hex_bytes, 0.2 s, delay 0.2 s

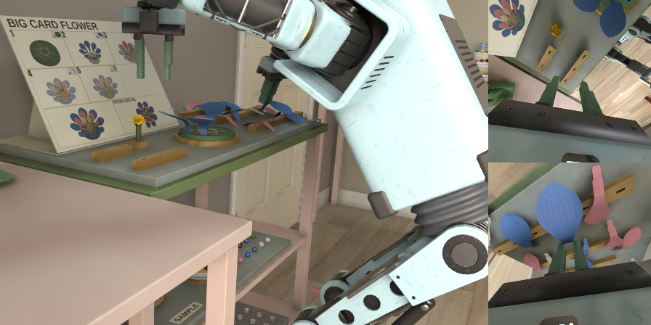R 72 192 1501, -27 93 24, -67 0 -74, 15. L -170 94 1031, 1 100 0, 100 -1 -10, 40. Base. Camera 1085, 1 25 97, 100 -5 0

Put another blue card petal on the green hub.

81D8D677B7F78A181EE2A800800800800800800A22800800800
